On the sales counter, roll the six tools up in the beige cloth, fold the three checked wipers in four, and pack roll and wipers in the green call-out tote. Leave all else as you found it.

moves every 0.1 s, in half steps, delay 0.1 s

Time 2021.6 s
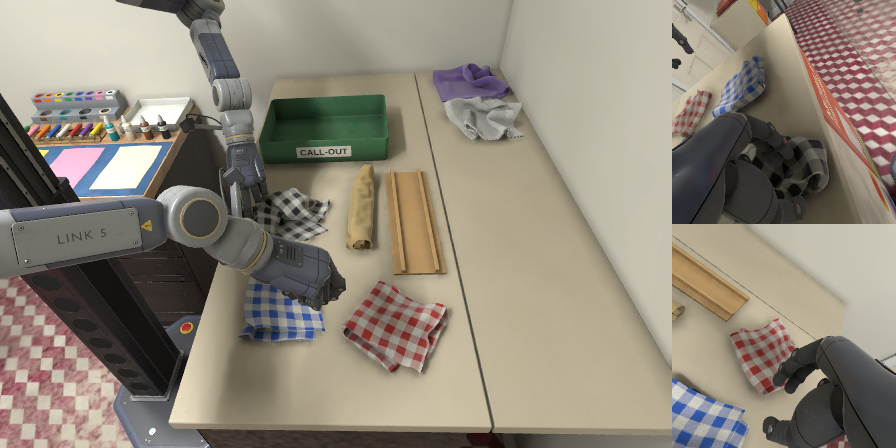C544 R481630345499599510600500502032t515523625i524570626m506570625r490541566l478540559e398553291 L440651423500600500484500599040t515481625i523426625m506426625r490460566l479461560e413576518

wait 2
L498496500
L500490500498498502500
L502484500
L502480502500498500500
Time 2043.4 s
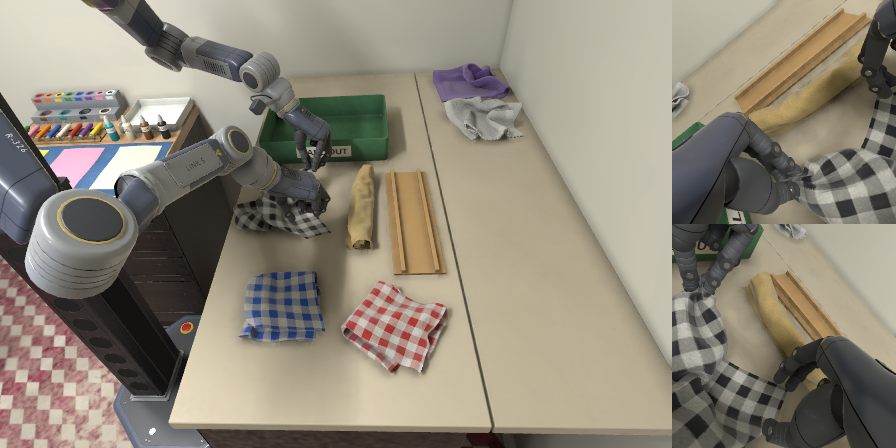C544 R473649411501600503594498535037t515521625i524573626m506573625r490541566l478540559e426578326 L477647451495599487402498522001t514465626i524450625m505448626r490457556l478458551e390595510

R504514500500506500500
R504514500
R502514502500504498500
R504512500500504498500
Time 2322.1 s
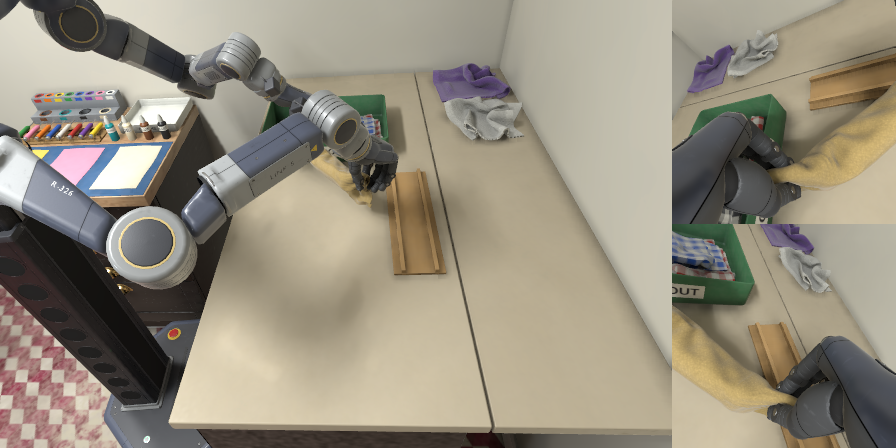C544 R505631413491599508571501571000t515536625i519551626m504550626r488547621l473549609e437593336 L478631452505599489410499457002t515466625i523450626m503448626r488453622l472451609e405611503

R497498462500506500500 L507498466500508500500 B500500517
R498498460500508500500 L507498466498508500500 B500500518
R498498460500508500500 L507500466498508498500 B500500519
R498498458500508500500 L509500466500508498500 B500500519
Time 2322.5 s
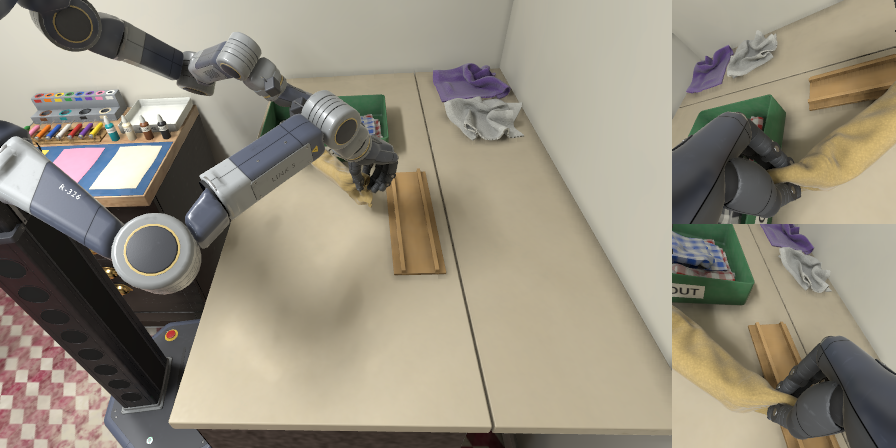C544 R506631413491599508571500571000t515536625i519551626m504550626r488547621l473549609e438595336 L477631452504599488410499457002t515466625i523450626m503448626r488453622l472451609e404610503

R498498456500508500500 L509498464500508500500 B500500520
R498498454500508500500e487502471 L509498462500508500500 B500500521
R498498454500508500500 L509498462500508500500 B500500521
R496498452500508500500 L510498460500508500500e527486485 B500500522
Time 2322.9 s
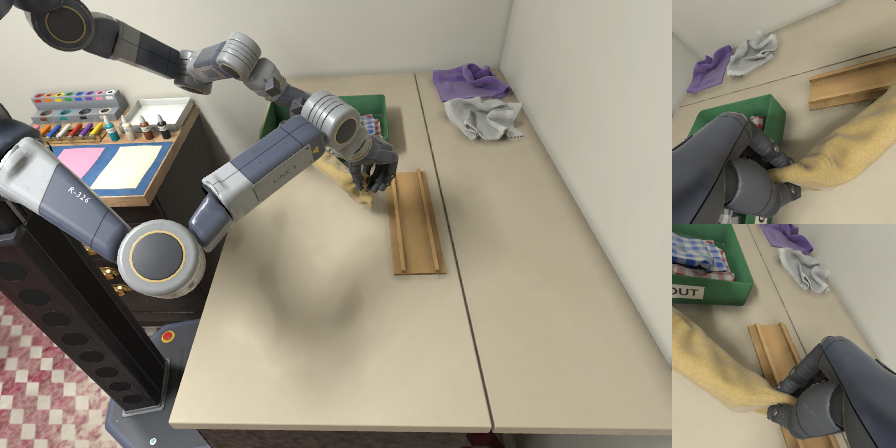C544 R506631413491599508571500571000t515536625i519551626m504550626r488547621l473549609e439597335 L478631452505599488409499458002t515466625i523450626m503448626r488453622l472451609e403609503

R496500450500508500500 L510498460500510500500 B500500523
R498500452500508500500 L510498460500510498500 B500500523
R498498450500508500500 L510498458500508498500 B500500523
R496498448498510500500 L510498458500508500500 B500500523
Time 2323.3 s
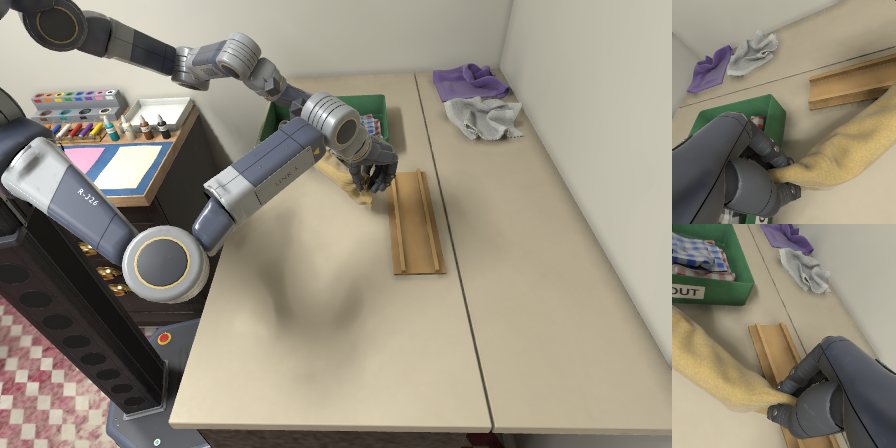C544 R506631413491599509570500571000t515536625i519551626m504550626r488547621l473549609e440599334 L477631452505599488409499458002t515466625i523450626m503448626r488453622l472451609e402606503

R496498448498510502500 L512498458500510500500 B500500523
R498498450500510502500e483502471 L512498458500510500500 B500500524
R498498450500508500500e481504469 L512498456498510500500e525486483 B500500525
R496498448500508500500e479506471 L512498456498510498500 B500500525
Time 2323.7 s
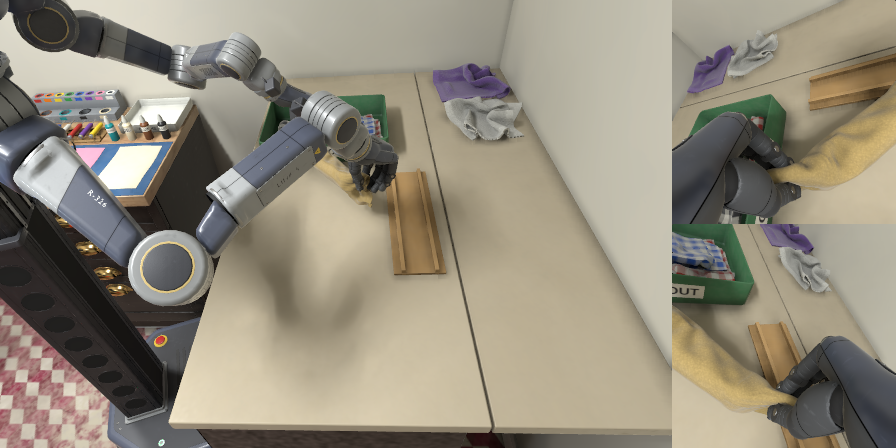C544 R506631412491599508571501571000t515536625i519551626m504550626r488547621l473549609e441600334 L478631452504599489410499457002t515466625i523450626m503448626r488453622l472451609e400605502

R496498448500510500500e477508473 L510498458500510498500 B500500524
R496498448500510500500e477508475 L510498456500510500500 B500500524
R498498448500510500500e477506475 L510498456500510500500 B500500524
R498498448500510500500 L510500458500510500500 B500500524
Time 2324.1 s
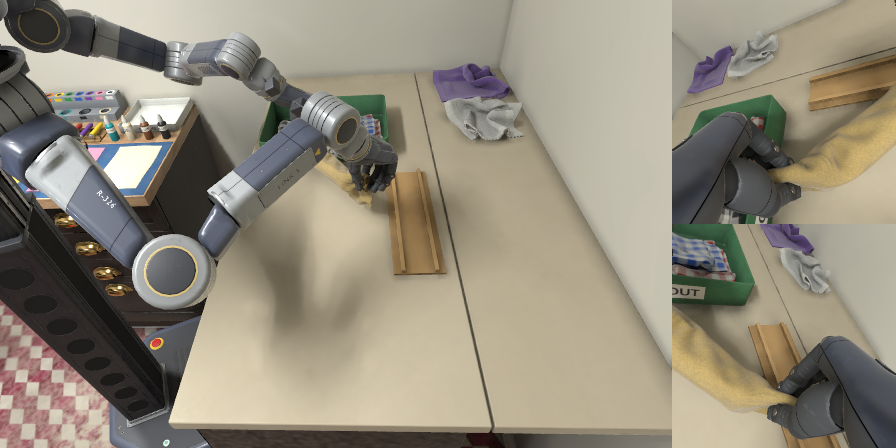C544 R505631413491599508570500571000t515536625i519551626m504550626r488547621l473549609e441602335 L478631452505599488410499457002t515466625i523450626m503448626r488453622l472451609e399602502

R498498448498508500500 L512500458500510500500 B500500524
R496498450498508500500 L512498458498508498500 B500500524
R496498450500510500500 L510498460498508498500 B500500524
R498498450500510500500 L510498460500510500500 B500500524
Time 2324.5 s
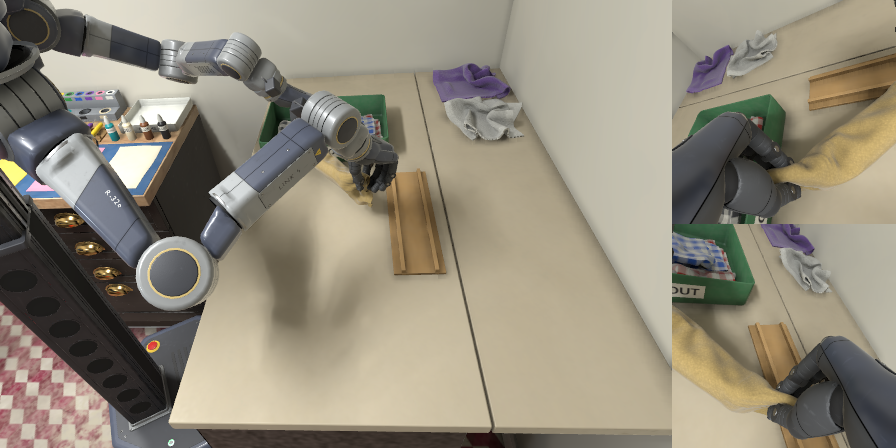C544 R506631412491599508570501571000t515536625i519551626m504550626r488547621l473549609e441604336 L478631452505599488410499457002t515466625i523450626m503448626r488453622l472451609e396601501

R498498450500508500500 L510498458500510500500 B500500523
R496498452500508500500e479502475 L510498460500508500500 B500500522
R496498454500510500500 L509498462500508500500 B500500522
R498498454498508500500 L509498462500510498500e519488483 B500500522
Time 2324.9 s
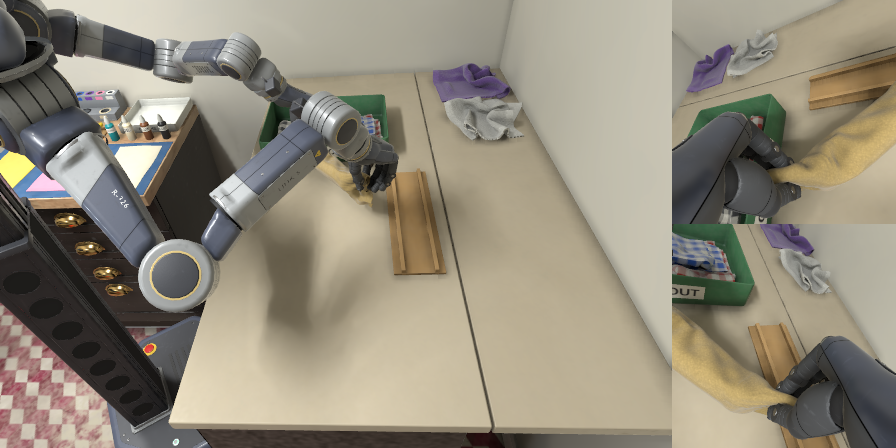C544 R506631413491599508570500571000t515536625i519551626m504550626r488547621l473549609e441606337 L478631452504599488410499457002t515466625i523450626m503448626r488453622l472451609e394599499

R498498456498508500500 L507498462500510498500e519486485 B500500521
R496498456500508500500 L507498464500508500500 B500500521
R496498458500508500500 L507498466498508500500 B500500520
R498498460500508500500 L507498466498508500500 B500500519
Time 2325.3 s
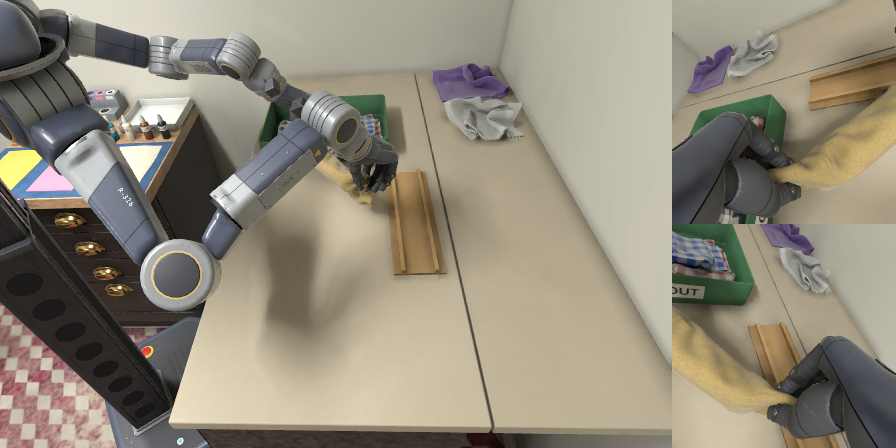C544 R506631413491599508570500571000t515536625i519551626m504550626r488547621l473549609e440607338 L478631452504599489410499457002t515466625i523450626m503448626r488453622l472451609e392597498

R498498460500508500500 L507498468500506500500 B500500519
R497498462500506500500 L507498468500506498500 B500500518
R497498464500506500500 L507498470500508498500 B500500517
R497498466500506500500 L507498472500506500500 B500500516
